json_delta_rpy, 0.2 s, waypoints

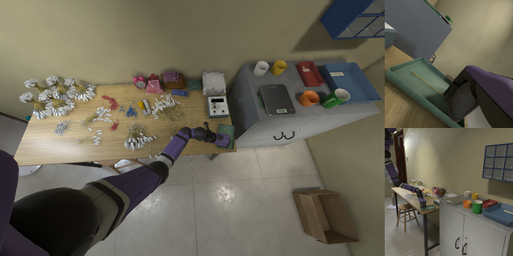R 438 265 14, 32 -5 -95, 93 -17 32, 0, tips 22 45 80, 18 50 119, 6 37 87, -9 32 78, -19 32 70. Base. Camera 204 56 843, 3 36 -93, 100 -8 0

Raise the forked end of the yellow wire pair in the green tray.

{"arm": {"position": {"x": -0.1, "y": -1.0, "z": -3.0}, "thumb": {"thumb_x": -0.4, "thumb_y": 0.5, "thumb_z": 0.7}, "index": {"index_x": -0.1, "index_y": -0.5, "index_z": 0.0}, "middle": {"middle_x": 0.2, "middle_y": -0.3, "middle_z": -0.5}, "ring": {"ring_x": 0.0, "ring_y": -0.1, "ring_z": -0.2}, "little": {"little_x": -0.2, "little_y": -0.3, "little_z": 0.1}}}
